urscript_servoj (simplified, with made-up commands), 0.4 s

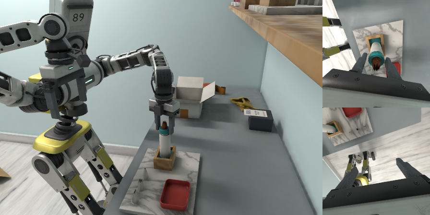R joints 10 127 21 112 -43 101 -150, 283 -325 374, 0 0 -100, 0 -100 0, 110. L joints 106 1 -103 70 -71 84 -42, 471 -46 175, 0 0 -100, 95 -31 0, 52. Torso joints 373. Base. Camera 713 -821 632, -28 87 -41, 95 30 -2
right: servoj([0.1822, 2.2213, 0.3636, 1.9528, -0.7469, 1.7651, -2.6125])
right: rq_move(0)
left: servoj([1.8568, 0.0195, -1.7962, 1.2253, -1.2306, 1.4693, -0.7347])
left: rq_move(134)
set_torso([0.373])
set_base([0.000, 0.000, 0.0000])

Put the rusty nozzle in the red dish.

left: servoj([1.8309, 0.0282, -1.7543, 1.2280, -1.2697, 1.4945, -1.4504])
